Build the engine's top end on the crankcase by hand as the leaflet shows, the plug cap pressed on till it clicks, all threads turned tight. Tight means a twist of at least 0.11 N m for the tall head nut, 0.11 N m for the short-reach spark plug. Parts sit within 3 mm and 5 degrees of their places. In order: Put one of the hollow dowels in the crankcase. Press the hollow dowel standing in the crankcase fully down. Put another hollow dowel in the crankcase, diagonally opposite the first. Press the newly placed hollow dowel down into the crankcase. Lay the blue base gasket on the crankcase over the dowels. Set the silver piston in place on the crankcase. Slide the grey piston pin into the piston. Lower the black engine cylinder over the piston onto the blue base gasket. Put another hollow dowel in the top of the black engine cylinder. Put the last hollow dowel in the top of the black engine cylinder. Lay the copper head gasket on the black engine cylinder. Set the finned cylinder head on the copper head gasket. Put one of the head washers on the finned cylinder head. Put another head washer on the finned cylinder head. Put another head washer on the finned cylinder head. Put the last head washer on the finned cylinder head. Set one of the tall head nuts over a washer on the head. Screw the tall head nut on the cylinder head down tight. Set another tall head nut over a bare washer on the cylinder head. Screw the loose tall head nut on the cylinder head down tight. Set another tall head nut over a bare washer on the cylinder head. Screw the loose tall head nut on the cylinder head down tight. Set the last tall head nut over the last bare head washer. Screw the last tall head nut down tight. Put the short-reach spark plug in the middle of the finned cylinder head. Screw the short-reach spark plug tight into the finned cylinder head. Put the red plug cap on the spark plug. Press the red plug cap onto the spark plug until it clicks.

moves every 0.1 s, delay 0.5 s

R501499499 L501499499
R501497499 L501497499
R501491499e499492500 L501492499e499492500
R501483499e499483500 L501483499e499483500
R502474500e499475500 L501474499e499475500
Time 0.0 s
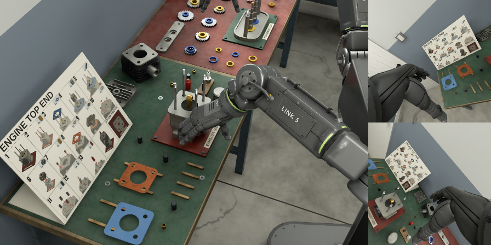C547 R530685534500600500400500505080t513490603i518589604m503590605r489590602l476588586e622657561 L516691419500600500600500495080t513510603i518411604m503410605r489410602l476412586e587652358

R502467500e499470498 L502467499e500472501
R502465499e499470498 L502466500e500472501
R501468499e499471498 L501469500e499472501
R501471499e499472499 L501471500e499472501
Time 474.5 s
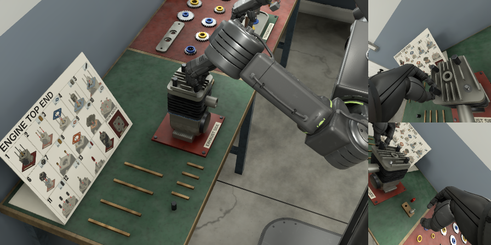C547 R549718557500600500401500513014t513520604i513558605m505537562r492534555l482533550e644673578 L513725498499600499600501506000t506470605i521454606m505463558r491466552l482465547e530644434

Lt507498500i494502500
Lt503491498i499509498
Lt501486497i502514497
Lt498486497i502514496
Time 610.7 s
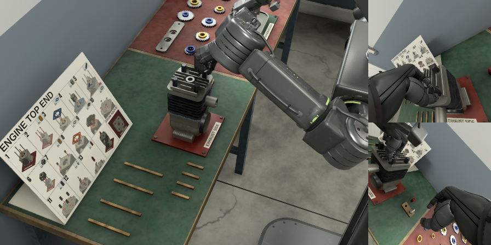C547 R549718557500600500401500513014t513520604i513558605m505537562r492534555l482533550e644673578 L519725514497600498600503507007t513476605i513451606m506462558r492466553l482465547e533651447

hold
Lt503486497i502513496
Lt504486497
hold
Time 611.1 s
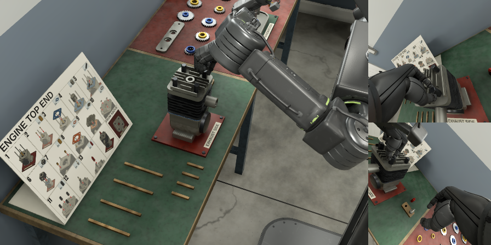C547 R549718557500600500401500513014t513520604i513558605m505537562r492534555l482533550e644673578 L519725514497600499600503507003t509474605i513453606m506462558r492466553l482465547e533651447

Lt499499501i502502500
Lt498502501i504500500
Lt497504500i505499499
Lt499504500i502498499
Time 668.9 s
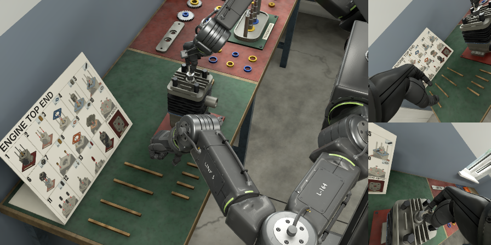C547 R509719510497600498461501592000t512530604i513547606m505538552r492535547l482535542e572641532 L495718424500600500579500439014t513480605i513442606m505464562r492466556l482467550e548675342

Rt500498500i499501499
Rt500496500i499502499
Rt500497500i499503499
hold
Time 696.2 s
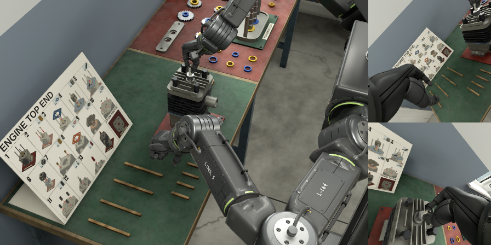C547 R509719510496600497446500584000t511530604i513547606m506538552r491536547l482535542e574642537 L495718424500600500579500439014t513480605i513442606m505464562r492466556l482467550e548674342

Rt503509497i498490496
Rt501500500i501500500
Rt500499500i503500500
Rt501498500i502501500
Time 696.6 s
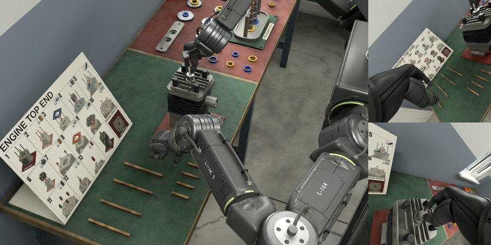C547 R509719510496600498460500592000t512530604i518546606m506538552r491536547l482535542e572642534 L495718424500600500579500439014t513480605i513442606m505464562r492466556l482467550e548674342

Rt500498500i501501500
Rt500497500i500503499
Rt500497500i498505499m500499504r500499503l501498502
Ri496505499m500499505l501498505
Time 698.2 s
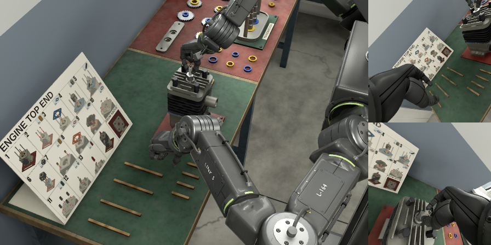C547 R509719510497600498427499568008t513525604i513554605m505537562r491534554l482533549e577641541 L495718424500600500579500439014t513480605i513442606m505464562r492466556l482467550e548674342

R500498501501440503500
R500498502501439503500
R500499502501438502500
R501499501500437502500
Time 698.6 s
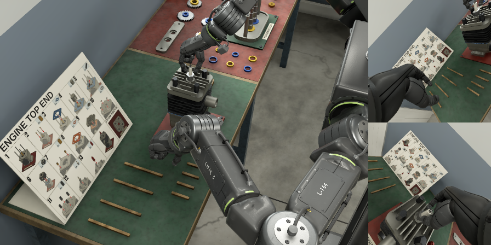C547 R509720509498600498401498513008t513525604i513554605m505537562r491534555l482533549e586647555 L495718424500600500579500439014t513480605i513442606m505464562r492466556l482467550e548675342

R501499499500437502500
R502499499500437501500e465522475
R502499499500446501500
R502499498500464501500
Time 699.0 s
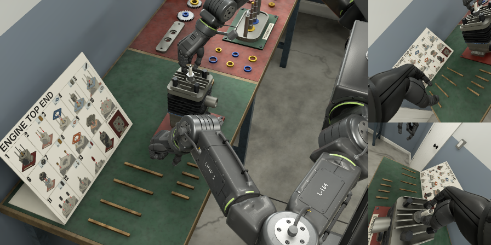C547 R509719510498600501420498440008t513525604i513554605m505537563r491534555l482533549e589660564 L495718424500600500579500439014t513480605i513442606m505464562r492466556l482467550e548675342

hold
hold
hold
hold
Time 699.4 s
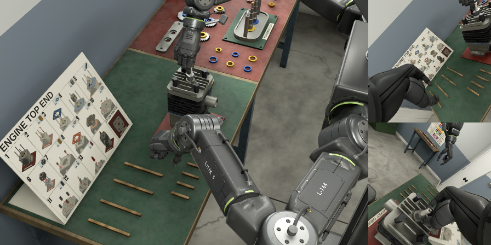C547 R509720510497600500477499403008t513525604i513554605m505537563r491534555l482533549e581673561 L495718424500600500579500439014t513480605i513442606m505464562r492466556l482467550e548675342

hold
Rt500501500i500499500
Rt500504500i500496500
hold
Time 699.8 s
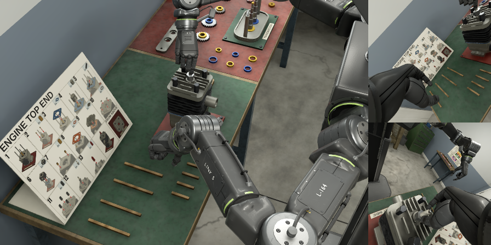C547 R509719509496600498508499400008t513525604i513554605m505537563r491534555l482533549e576674557 L495718424500600500579500439014t513480605i513442606m505464562r492466556l482467550e548675342

Rt500504500i500496500
Rt500504500i500496500
Rt500499500i501496500
Rt499500500i500498500
Rt501507498i501494498m500500499
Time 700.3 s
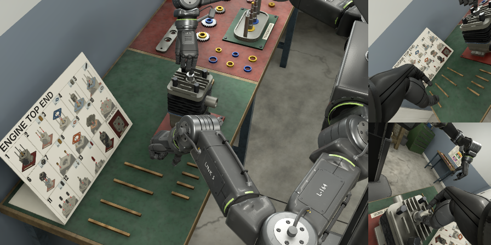C547 R509719509496600499508499400006t513526604i513553605m505537563r491534555l482533549e576674556 L495718424500600500579500439014t513480605i513442606m505464562r492466556l482467550e548675342

Rt501514496i502488495m500500497r500500497l500500498
Rt502518493i503484492l501500498
R501499501500501500500i503484493m500500497
R501499501500513500500t502517493i503484493m500500497r500500498l501501498
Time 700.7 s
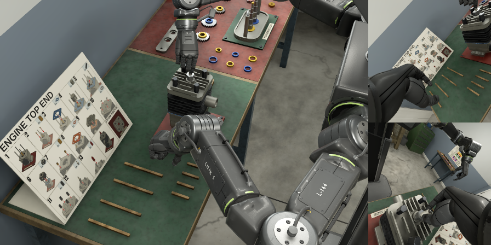C547 R509719509496600499508499400002t513528605i513549606m505537563r491534555l482533549e576674556 L495718424500600500579500439014t513480605i513442606m505464562r492466556l482467550e548675342

R502499501499527500500t501517494r500500498
R502499500498538500500i501483493m500500497r500500498l500500498e524489520
R502499501498543500500
R502499501498545500500t505517494i502484493m500500498r500500498l500500498
R501499501498545500500m500500498
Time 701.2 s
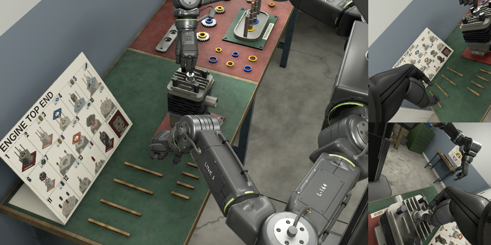C547 R509719509496600499508499400000t513530604i514548605m505537560r491534553l482533548e576674556 L495718424500600500579500439014t513480605i513442606m505464562r492466556l482467550e548675342

R501499500497545500500e518468505
R502499499497545500500i498483492m500501498r500501498l500501499
R503499499497545500500
R502499499498545500500t507516494i498484493l500501499e503462487
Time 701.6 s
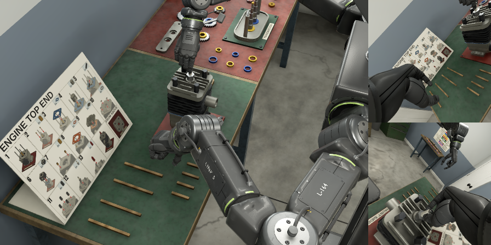C547 R509719509496600500473499404000t511530604i513547605m505537556r492534551l482534545e582671562 L495718424500600500579500439014t513480605i513442606m505464562r492466556l482467550e548675342

R501499500498545500500
R501499501498546500500t510517493i502485493r500501499
R501498501498546500500
R501498501498546501500
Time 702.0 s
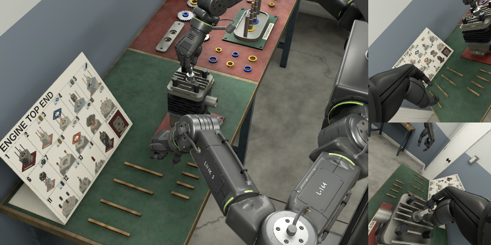C547 R509720510497600500434498425000t511531604i520546605m505537554r492534549l482534544e588662564 L495718424500600500579500439014t513480605i513442606m505464562r492466556l482467550e548674342

R501498500498546501500
R501498500498546501500t506516494e479493476
R501499499498546500500
R501499499498546500500e476489467
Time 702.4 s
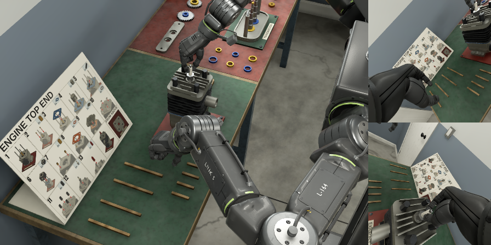C547 R509720509497600499404497473000t510531604i513548605m505538553r492535547l482535543e589651560 L495718424500600500579500439014t513480605i513442606m505464562r492466556l482467550e548675342

R501499499498547499500e475489463
R501498499498547499500e476488460
R501499499499546499500e477489458
R501499499499544499500e480490457
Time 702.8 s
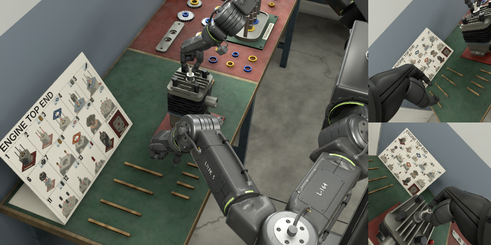C547 R509720510497600499403497524000t514531604i513548605m505538553r492536547l482535543e584648554 L495718424500600500579500439014t513480605i513442606m505464562r492466556l482467550e548675342

R501498499499533500500
hold
Rt503517493
hold
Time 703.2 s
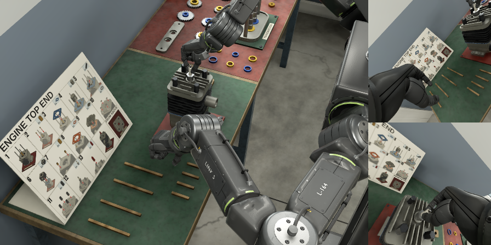C547 R509720510497600498428499569000t514530604i513548605m505538553r492536547l482535543e577644543 L495718424500600500579500439014t513480605i513442606m505464562r492466556l482467550e548675342

hold
R501499499500501499500
hold
hold
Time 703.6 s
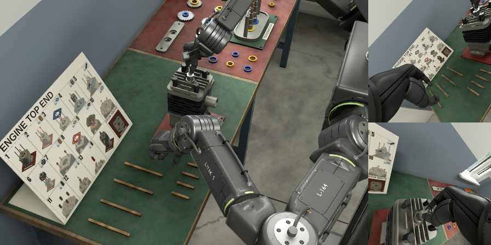C547 R509720510496600499458500591000t514530604i513548605m505538553r492536547l482535543e572641533 L495718424500600500579500439014t513480605i513442606m505464562r492466556l482467550e548675342

hold
R501498500499500500500t502509497i501491497
Rt500501500i500499500
Rt500499500i500501500
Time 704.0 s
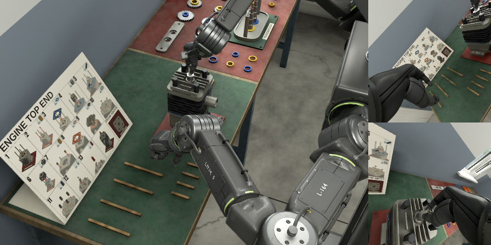C547 R509720510496600499462500593000t513530604i513548605m505538553r492536547l482535543e572641532 L495718424500600500579500439014t513480605i513442606m505464562r492466556l482467550e548675342

R501499500t500499500i500501500
Rt501498500i500502500
Rt501498500
Rt500495500i499505500m500500502r500499502l500500501
Rm500499505r500498505l500498504
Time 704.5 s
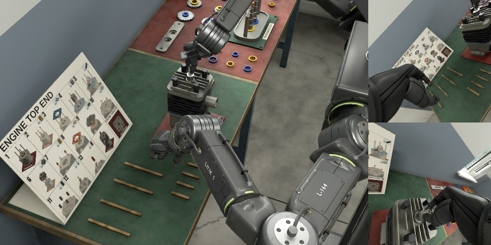C547 R509719510497600499462500593001t513530604i513549605m505538553r492536547l482535543e572641532 L495718424500600500579500439014t513480605i513442606m505464562r492466556l482467550e548675342

Rm500499504r500500504l500499503
Ri500501500m500498504r500500503l501499504
R502499500500492500500m500499503l501499503
R501499500501475500500m500499503r500500502
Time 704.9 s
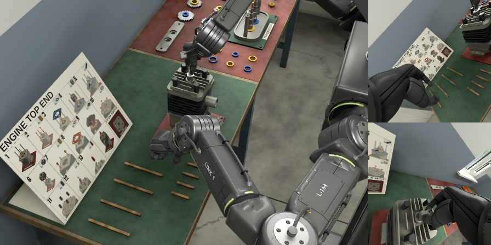C547 R509719510497600499462500593005t513527604i513551605m505538553r492536547l482535543e572641532 L495718424500600500579500439014t513480605i513442606m505464562r492466556l482467550e548675342

R501499501502458501500m500500502l500499502e518495525
R502500501502447501500m500500502r500500502
R503499501502443501500l500500501e526509545
R503499500502442501500m500501501
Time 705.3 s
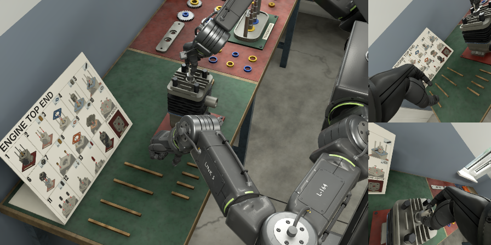C547 R509719510497600498462500593010t513523604i513556606m505536558r492535552l482534547e572641532 L495718424500600500579500439014t513480605i513442606m505464562r492466556l482467550e548675342

R502499500502442501500r500500501
R502499500502442502500m500501501e526524542
R502500501501442501500r500499501
R502499502501442502500
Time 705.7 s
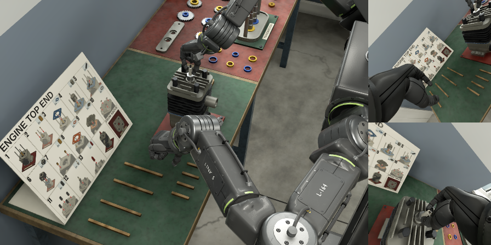C547 R509719510497600499426499567009t513523604i513556606m506535561r492535554l482532550e576640539 L495718424500600500579500439014t513480605i513442606m505464562r492466556l482467550e548675342

R500499502501442502500
R499498502501442503500
R499498501501442502500
R500499501500442502500
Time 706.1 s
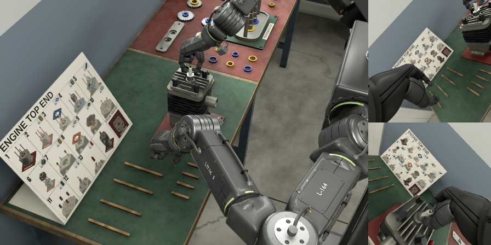C547 R509720509498600499400498508010t513523604i513556606m506536562r492534555l482533550e584645553 L495718424500600500579500439014t513480605i513442606m505464562r492466556l482467550e548675342

R501499500500441502500
R502499500500441502500e475536489
R502499499500449502500
R502499499500466501500
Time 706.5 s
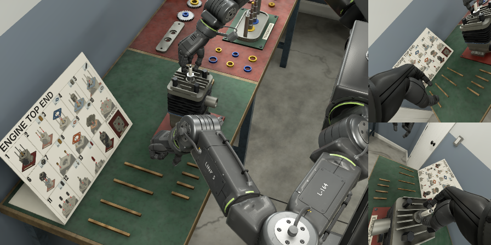C547 R509720510498600501416498445010t513523604i513556606m506537562r492534555l482533550e589654562 L495718424500600500579500439014t513480605i513442606m505464562r492466556l482467550e548675342

hold
hold
hold
hold
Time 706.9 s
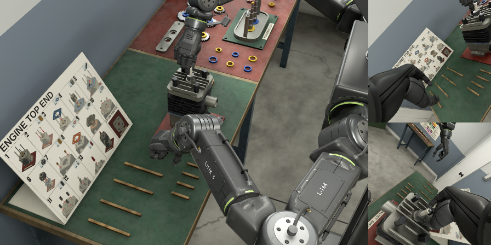C547 R509720510497600500466499406010t513523604i513556606m506537562r492534555l482533550e584670563 L495718424500600500579500439014t513480605i513442606m505464562r492466556l482467550e548675342

R501490500
R501481500
R501477500501501498500
R501479500501501496500
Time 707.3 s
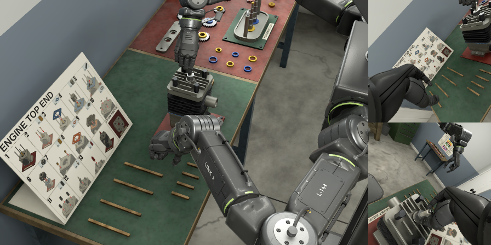C547 R509719510496600499488498401010t513523604i513556606m506537562r492534555l482533550e580673560 L495718424500600500579500439014t513480605i513442606m505464562r492466556l482467550e548675342

R501486500
hold
hold
hold
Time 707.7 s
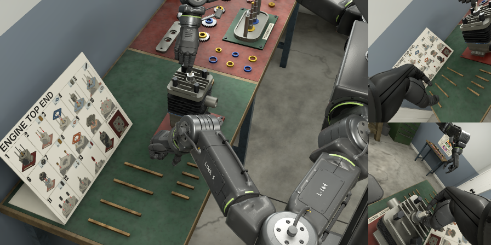C547 R509717510496600499488498401010t513523604i513556606m506537562r492534555l482533550e580672560 L495718424500600500579500439014t513480605i513442606m505464562r492466556l482467550e548675342

hold
Rt500499500i500502500
Rt500492502i500510502m499501510
Rt500480502i502521502m498508527
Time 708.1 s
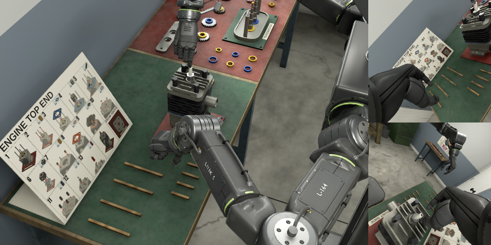C547 R509712509500600500487500401010t513523604i513556606m506537562r492534555l482533550e579670558 L495718424500600500579500439014t513480605i513442606m505464562r492466556l482467550e548675342

Rt500472499i505527499m497536539
Rt500475497i505522496m500548531
Ri505513497m502539514
Rm503523502
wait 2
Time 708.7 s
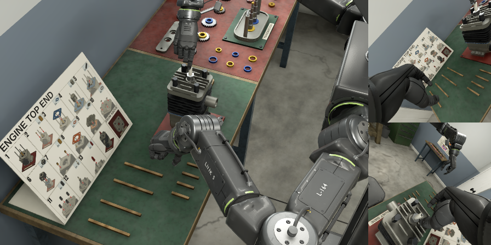C547 R509712509500600500487500401025t512515606i513567608m505537575r492534555l482533550e579670558 L495718424500600500579500439014t513480605i513442606m505464562r492466556l482467550e548675342

Rt500501501i501498501m500498500
R502500501500501500500t500507501i500492501m500492500
R502501501500502500500t500512501i500488501m500489500
Rt500512501i500489500m500489500
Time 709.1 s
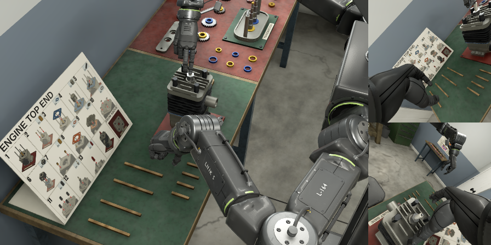C547 R509712510500600500487500401080t512490604i519588605m505585606r492534555l482533550e579670558 L495718424500600500579500439014t513480605i513442606m505464562r492466556l482467550e548675342

R502501500500502500500i500490500m500489500
R501501500500502500500t500504499i500489500m500488500
R501501500500502500500t500503499i500489500m500488500
R501501500500502500500t500508500i500495500m500495500
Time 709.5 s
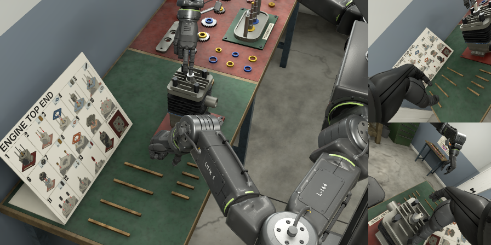C547 R509712510500600500486500401080t512491604i520585605m506586606r492534555l482533550e579670558 L495718424500600500579500439014t513480605i513442606m505464562r492466556l482467550e548675342

R502501500500502500500t500509500i500495500m500495500
R502501500500502500500t500509500
R502501501500502500500t500501499i500495499m500495499
R501501501500502501500t501518496i499489498m499489497r500500498l500500499
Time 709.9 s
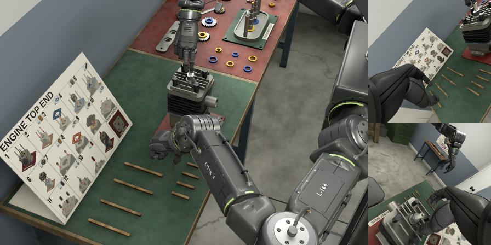C547 R509712510500600500484500401054t512504605i520570606m506571606r492534555l482533550e579670559 L495718424500600500579500439014t513480605i513442606m505464562r492466556l482467550e548675342

R501501500500502501500t500502500i500500499m500499500r499500500l501500500
R502501500500502500500i501504501m500503501r500500501
R502501500500502500500t500494501i501506501m500506501r500500501l500500501
R502500501500502500500
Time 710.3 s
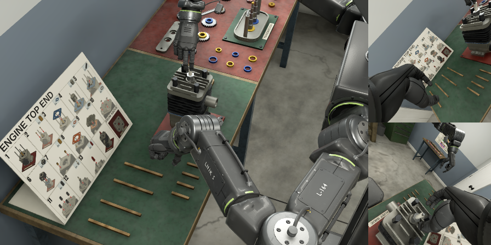C547 R509713510500600500482500402037t512513605i520563606m506563606r492534555l482533550e579670559 L495718424500600500579500439014t513480605i513442606m505464562r492466556l482467550e548675342

R501500501500502500500m500501500
R501501501500502500500e499497499
R501501500500502500500
R502501500500502500500
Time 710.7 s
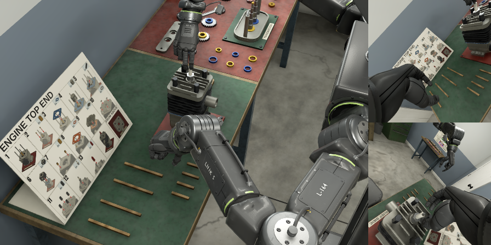C547 R509713510500600500480500402028t513519604i520560605m505559605r491533555l482533550e580670560 L495718424500600500579500439014t513480605i513442606m505464562r492466556l482467550e548675342

R502501500500502500500
R502501500500502500500
R502501500500502500500
R501501501500502500500
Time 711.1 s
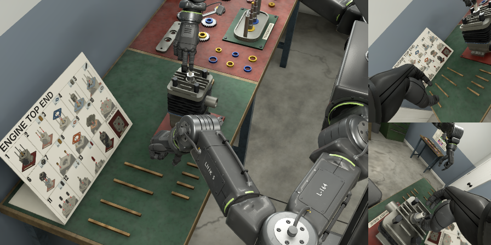C547 R509714510500600500477500403033t513516604i520562605m505562605r492533556l482533550e580670560 L495718424500600500579500439014t513480605i513442606m505464562r492466556l482467550e548675342

R501501501500502501500
R501501501500502501500
R502501500500502500500
R502501500500502500500
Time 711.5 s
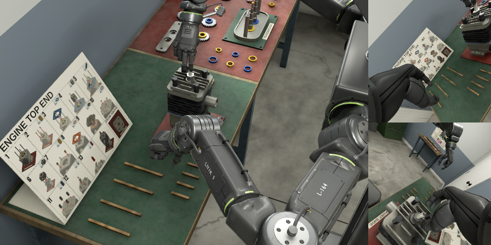C547 R509714510500600500475500403033t513516604i520562605m505562605r492533556l482533550e581669560 L495718424500600500579500439014t513480605i513442606m505464562r492466556l482467550e548675342

R502501500500502500500
R501501500500502500500
R501501500500502500500
R502501500500502500500
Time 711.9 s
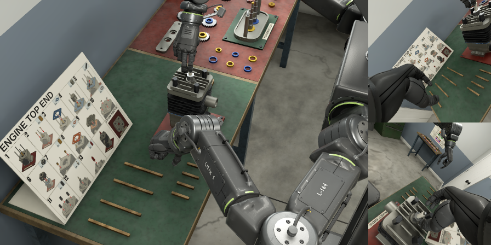C547 R509715510500600500473500404033t513516604i520562605m505562605r492533556l482533550e581669561 L495718424500600500579500439014t513480605i513442606m505464562r492466556l482467550e548675342

R502501500500502500500
R502501501500502500500
R501501501500502500500
R501501501500502500500
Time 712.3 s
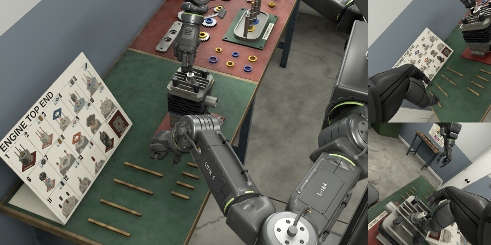C547 R509715510500600500471500404033t513516604i520562605m505562605r492533556l482533550e582669561 L495718424500600500579500439014t513480605i513442606m505464562r492466556l482467550e548675342

R501501500500502501500
R502500500500502501500
R502500500500502500500
R502501500500502500500
